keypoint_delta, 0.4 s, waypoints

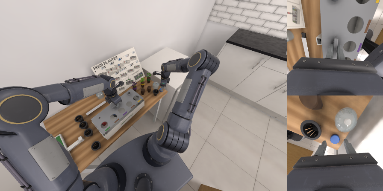R 169 665 577, -1 100 0, 23 0 97, 58. L -190 577 344, 0 100 0, 73 0 -68, 12. Base. Camera 710, 0 81 59, 100 0 0

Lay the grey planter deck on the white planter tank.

R499506499501499501501499501 L499499500492500507509501491 B500500500
